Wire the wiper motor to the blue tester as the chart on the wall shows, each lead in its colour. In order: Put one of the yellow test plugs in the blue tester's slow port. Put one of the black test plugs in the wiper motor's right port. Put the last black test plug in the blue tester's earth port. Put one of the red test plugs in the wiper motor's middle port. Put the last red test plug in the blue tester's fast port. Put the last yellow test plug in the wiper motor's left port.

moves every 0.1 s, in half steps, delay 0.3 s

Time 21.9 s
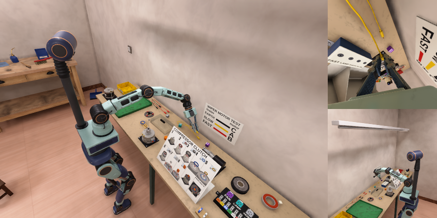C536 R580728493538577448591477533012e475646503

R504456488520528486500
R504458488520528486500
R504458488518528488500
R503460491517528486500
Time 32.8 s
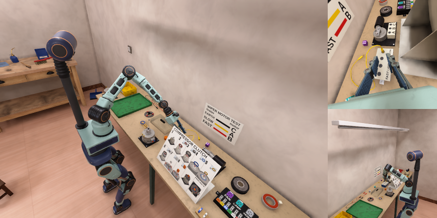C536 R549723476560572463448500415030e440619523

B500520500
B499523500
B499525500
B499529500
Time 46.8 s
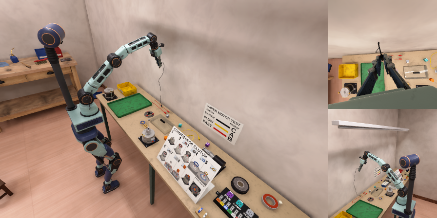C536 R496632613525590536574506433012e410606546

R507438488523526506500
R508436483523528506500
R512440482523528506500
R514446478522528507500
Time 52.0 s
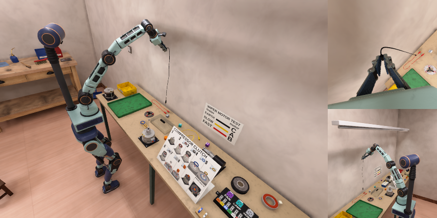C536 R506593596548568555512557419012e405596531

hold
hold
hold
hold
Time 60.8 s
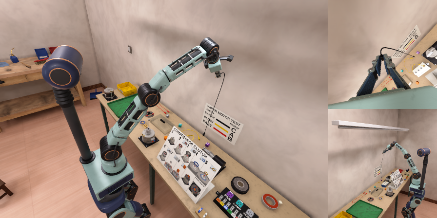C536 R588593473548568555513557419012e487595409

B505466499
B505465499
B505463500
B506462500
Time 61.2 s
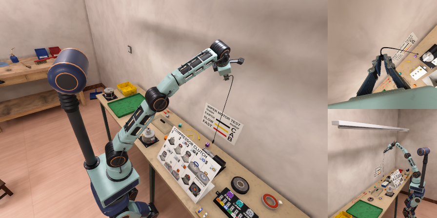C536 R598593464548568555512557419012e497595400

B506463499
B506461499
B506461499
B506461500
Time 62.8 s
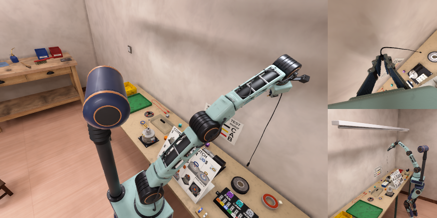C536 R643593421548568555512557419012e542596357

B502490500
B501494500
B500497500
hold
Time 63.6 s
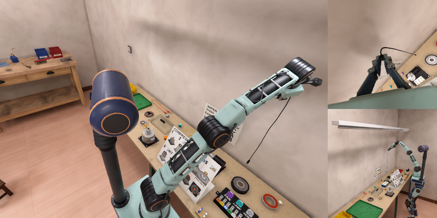C536 R649592415548568555512557419012e549596350

hold
hold
hold
hold
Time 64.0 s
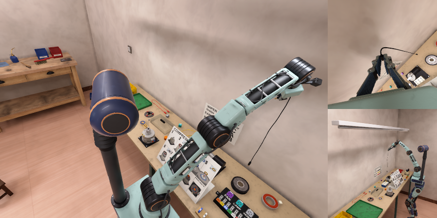C536 R649593415548568555512557419012e549596351

hold
R512502492500504500500
R525504483502510499500
R536508475503514498500
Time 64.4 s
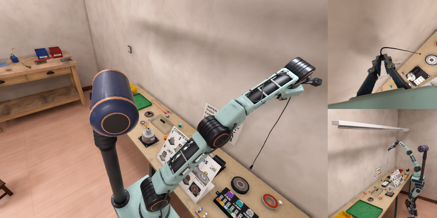C536 R649593415548568555512557419012e549596351

R539510468503518498500
R538514471502518499500
R536522475500520500500
R529530482497520502500
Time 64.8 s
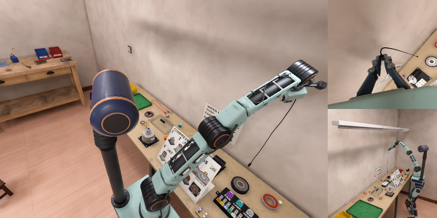C536 R655594411553567552506558419012e550596350

R520534486498520504500
R521538485498520504500
R523540484498522504500
R523540484498522504500
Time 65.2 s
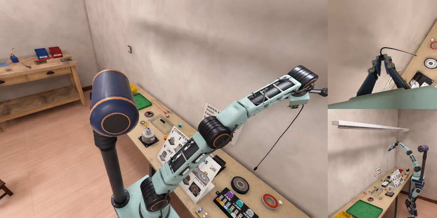C536 R662598406559568545495558419012e550596350

R518542488496522505500
R505542494497522507500
R493542505496522508500
R477542513494518509500
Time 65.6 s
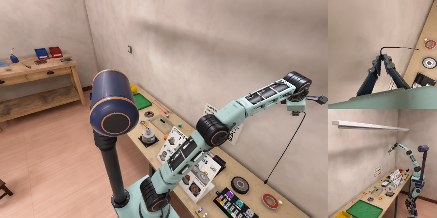C536 R667607403563570534480556420012e548596353

R469542521494514509500
R459540525495512511500
R451538531495510511500
R444534536495508511500
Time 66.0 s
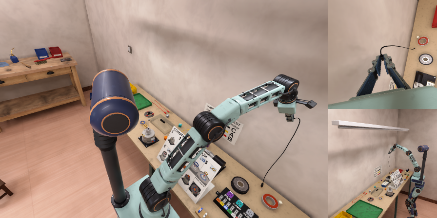C536 R665618404563575520463552423012e546596357

R440528536495508511500
R442524535497506509500
R446520534497506509500
R456514528497504507500
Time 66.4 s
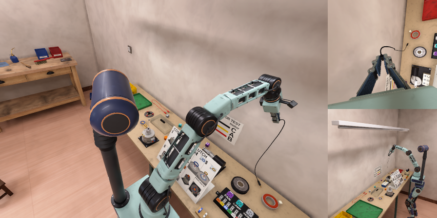C536 R654625411558580513454546424012e540593362

R463512523499504506500
R465510519499502506500
R468508520498502504500
R469508521498502504500
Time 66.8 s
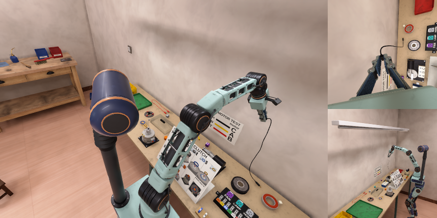C536 R643630418554584509448542425012e534592365

R469508519498502504500
R477506513499502503500
R487504509499502503500
R493502505
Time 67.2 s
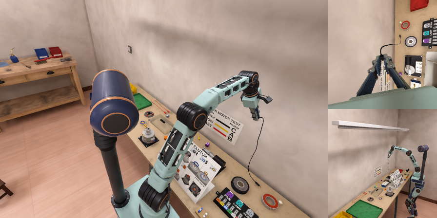C536 R637631422552585507446540426012e531592367

hold
hold
hold
R500500500
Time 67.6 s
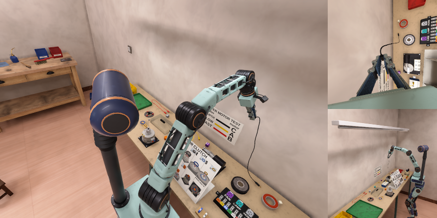C536 R633632424551586506444538426012e530592368

hold
R497500502
R479506512498502501500
R459514525498504504500
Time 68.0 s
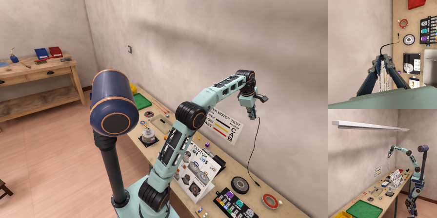C536 R633632424551586506444538426012e530592368

R443520537496506505500
R435526540496506508500
R431532540496508508500
R434538538496510508500
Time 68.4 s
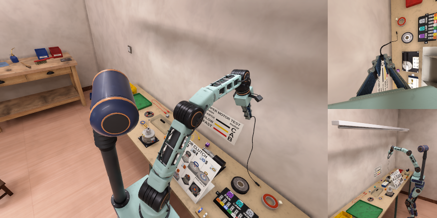C536 R627634427549587504442536427012e528591368

R439552535494510509500
R445570530492512510500
R458588519489516512500
R471596510489516512500
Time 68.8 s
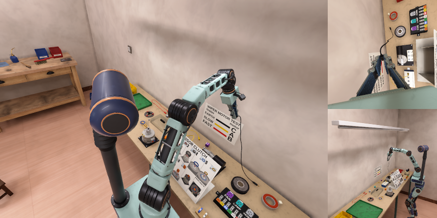C536 R613642436545589498436531430012e523592373

R486600500489516512500
R495602489490516510500
R502604482487516506500
R507600478487514506500
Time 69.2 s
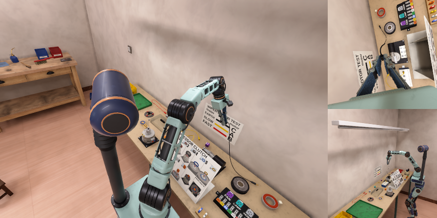C536 R604661440536592486426520436012e523597381

R507600476486514505500
R507602471485514503500
R501600470481512501500
R493598468479510497500
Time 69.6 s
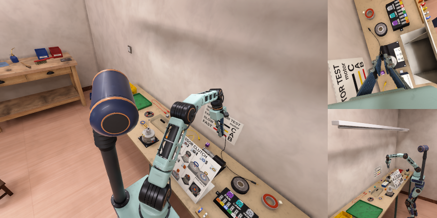C536 R605684436529592474418509444012e527605389

R479590469474508491500
R467578469470506489500
R459572472472504488500
R461564475475502488500
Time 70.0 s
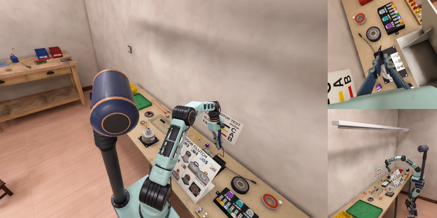C536 R604705429526587458413502451012e530616398

R469550483482500491500
R476540490488500493500
R488524496
hold
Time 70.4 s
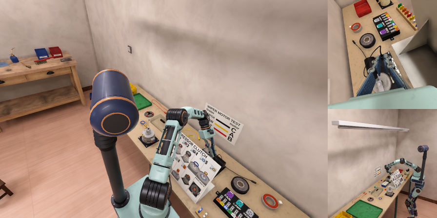C536 R596721424532574440412500453012e523626407

hold
hold
R501516502496500505500
R503530505494500509500
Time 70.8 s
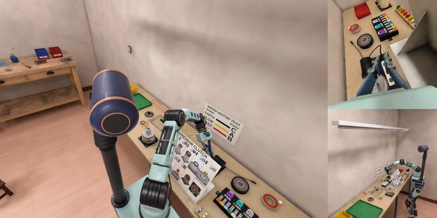C536 R594725423534571438412500453012e521630410

R505534507496500508500
R502530503
R500528500501500502500
R500524500
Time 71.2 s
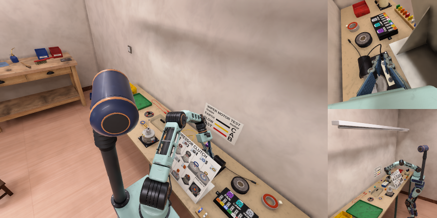C536 R595729424531570436412495453012e523634411

R500514500
hold
hold
hold
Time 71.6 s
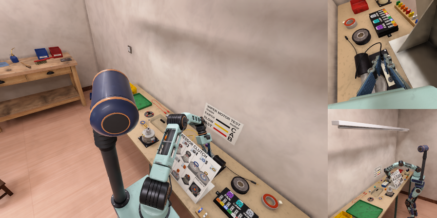C536 R595734424530571436412494453012e525639412

hold
R501502502
R501506502
R500510500
R500512500
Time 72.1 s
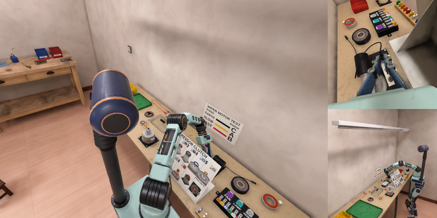C536 R595734424530571436412494453012e525639412

R500514500
R500514500
R500510500
hold
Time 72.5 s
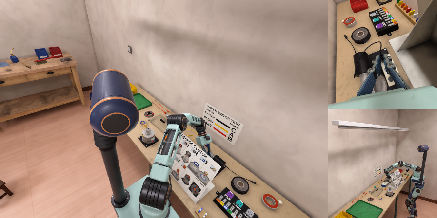C536 R595737424530571436412494453012e525640413

hold
R500504500
R500506500
R500512500
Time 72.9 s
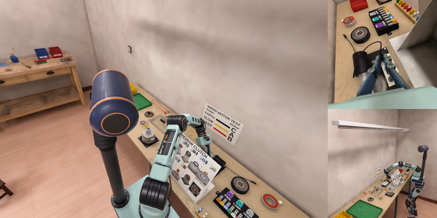C536 R595738424530571436412494453012e525642413

R500518500
R500522500
R500528500
R500534500
R499534498
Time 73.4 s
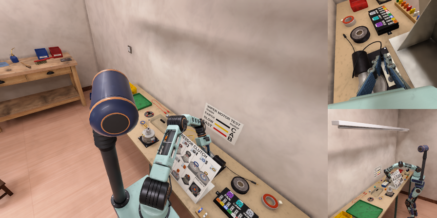C536 R595739424530571436412495453012e526643413

R501536497
hold
hold
R501540497
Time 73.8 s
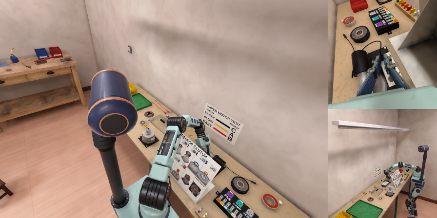C536 R595740424531569435412496453012e526645414

R501544497
hold
R501544497
hold
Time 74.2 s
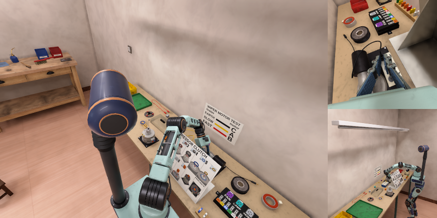C536 R595740424531569434412496453012e525646414

hold
R501528497
R501518497
R501506497
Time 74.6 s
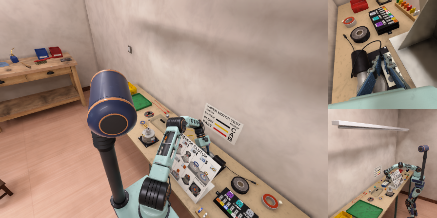C536 R595741424532568434412496453012e525647414

R501498497
R501496497
hold
hold
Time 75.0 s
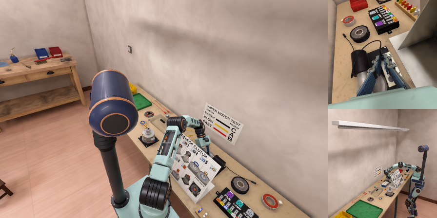C536 R595741424531570435412495453012e525645414

R499496498498500501511
hold
hold
hold
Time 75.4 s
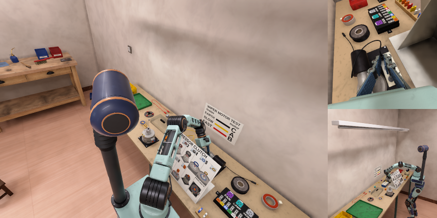C536 R595741424530571436412495453012e525643413

R497496507
R492482517
R488472528500500500507
R485468532
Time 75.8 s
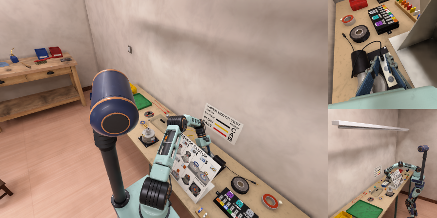C536 R595740424530571436412494453023e525643413

R483462536
R479452544
R477452545
R482462537
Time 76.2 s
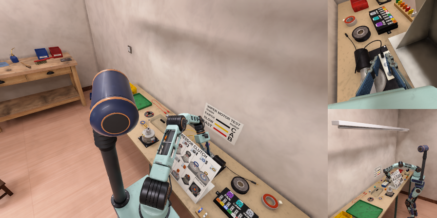C536 R592735429530571436412494453023e524643414

R490476524
R497490509
hold
hold
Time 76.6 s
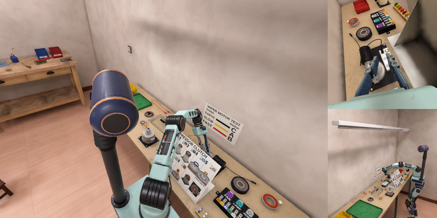C536 R588725438530571436412495453030e523643414

hold
R506496498496492505500
R514492495494484509500
R522488493492478513500
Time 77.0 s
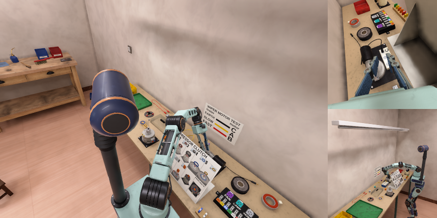C536 R588723439530571436412494453030e523644414

R525486490490474517500
R526486489486472519500
R528488491485472517500
R528492491487472516500
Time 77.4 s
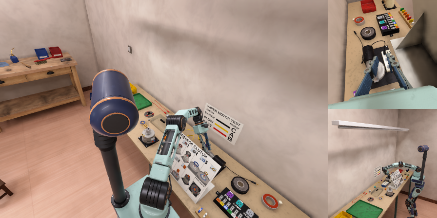C536 R591721438532570436420485442030e524643414

R529494490487472516500
R528496488487474516500
R528498488488472518500
R528498488488472518500e517484489
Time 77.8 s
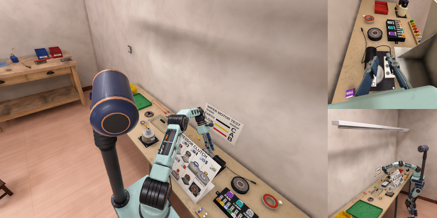C536 R597719436537568437437468429030e526640412

R528500488485472517500
R530504487485472517500
R527506486487472516500
R525504487487472516500
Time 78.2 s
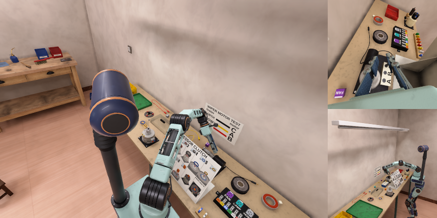C536 R603718433541567438458454422030e529638411

R528504488485472517500
R528506488485474517500
R527508486487474516500
R524508486487472516500
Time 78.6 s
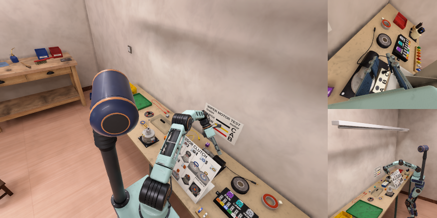C536 R609719431545566440479442421030e531636409

R525508487485472517500
R525508487485472517500
R525508487485472517500
R525506487487474516500
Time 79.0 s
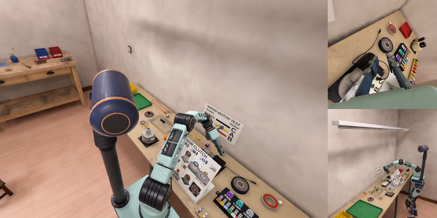C536 R615721428548566442503433426030e534634407

R524508489487476516500
R519508489489480512500
R514506493491484508500
hold
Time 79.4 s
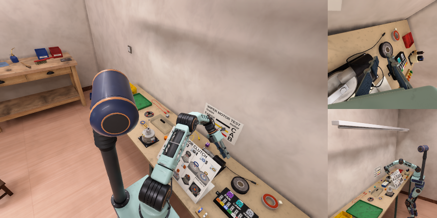C536 R620723425551566445527427437030e537633405

R502500499498498501500
R500500500
hold
R500500500501498502500
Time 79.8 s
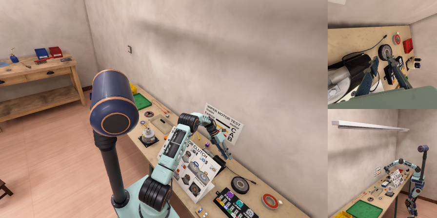C536 R624724423553566447539425446030e538632404

R505502497496492505500
R513504494491486508500
R520508491489480512500
R524508489487474516500
R524508486484472519500
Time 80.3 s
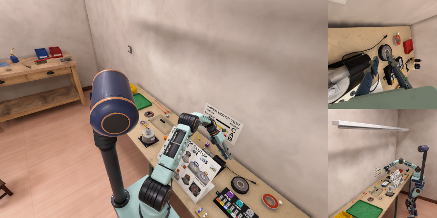C536 R624724423553566447541426447030e539632403

R525510487482472517500
R524512489484472516500
R524512489485472517500
R523510487485474517500
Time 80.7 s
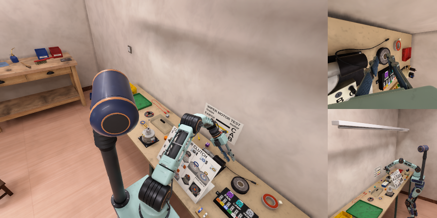C536 R629726420555567450559427465030e542631401

R524510489484472516500
R524510489482472517500
R522510490484474516500
R524512489484472516500
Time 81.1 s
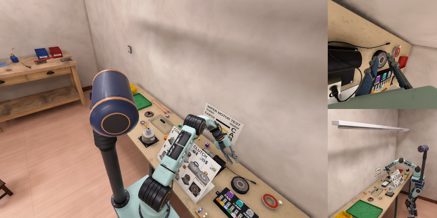C536 R634728418556569453573432487030e546631398

R521512488484472516500
R523512487484472516500
R521512488482472517500
R521512488482474517500
